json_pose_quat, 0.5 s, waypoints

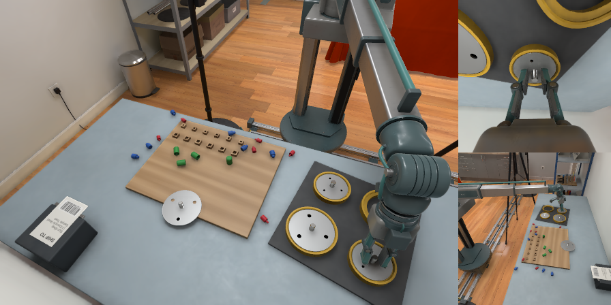R 1073 263 42, 25 6 -97, -23 97 0, 24. Base. Camera 1369 97 633, -58 -32 -75, -41 91 -7
{"arm": {"position": [1.073, 0.263, 0.042], "rotation": [0.127, -0.114, 0.985, 0.016], "gripper": 0.024}, "base": [0.000, 0.000, 0.000]}

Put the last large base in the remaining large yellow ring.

{"arm": {"position": [1.075, 0.235, 0.086], "rotation": [0.126, -0.110, 0.986, 0.015]}}
